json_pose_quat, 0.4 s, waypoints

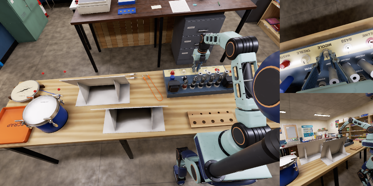R 641 5 84, 1 -1 -100, 1 -100 1, 21. Base. Camera -153 432 945, 57 2 -82, -5 -100 -6
{"arm": {"position": [0.641, 0.005, 0.084], "rotation": [0.003, 1.000, 0.004, 0.004], "gripper": 0.021}, "base": [0.000, 0.000, 0.000]}

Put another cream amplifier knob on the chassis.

{"arm": {"position": [0.641, 0.005, 0.083], "rotation": [0.003, 1.000, 0.008, 0.006], "gripper": 0.040}}
